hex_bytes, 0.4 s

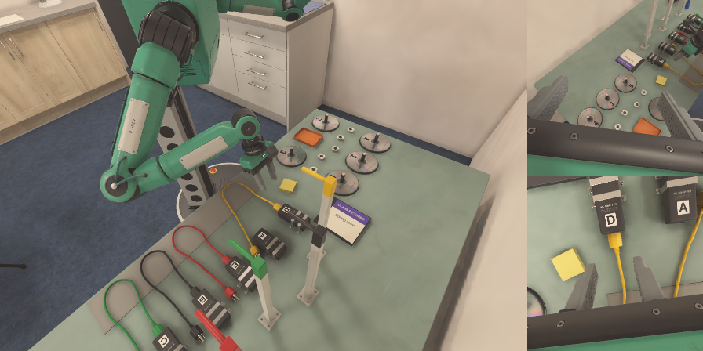R -28 613 527, 24 95 -20, -64 0 -77, 44. L 279 203 941, 3 56 -83, -98 18 9, 110. Camera 741, -5 74 67, 100 7 0

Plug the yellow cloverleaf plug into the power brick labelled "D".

done
